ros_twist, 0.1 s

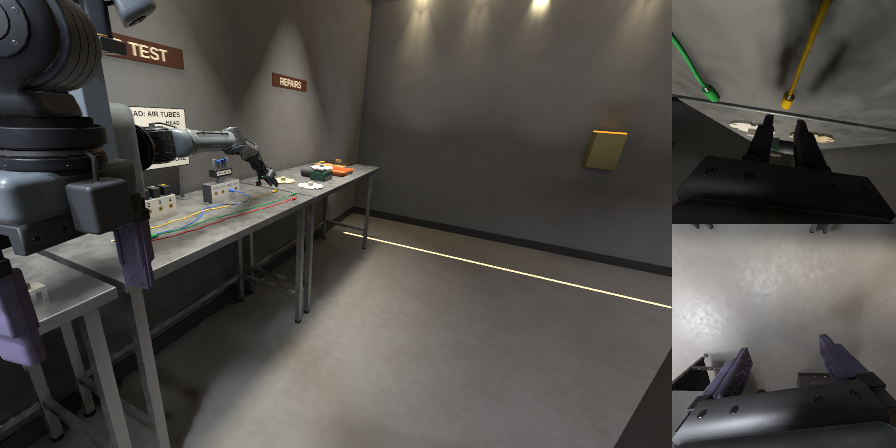R 531 -408 297, 0 0 -100, 0 100 0, 94. L 97 1044 54, 18 70 -70, -97 25 0, 30. Base. Camera 776 -585 470, -17 92 -35, 98 20 7

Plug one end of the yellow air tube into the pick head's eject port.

right_twist: {linear: {x: 0.000, y: 0.000, z: 0.000}, angular: {x: 0.00, y: 0.00, z: 0.00}}
right_gripper: {position: 0.094}
left_twist: {linear: {x: 0.001, y: 0.000, z: -0.030}, angular: {x: 0.00, y: 0.00, z: 0.00}}
left_gripper: {position: 0.030}
cmd_vel: {linear: {x: 0.000, y: 0.000}, angular: {z: 0.00}}
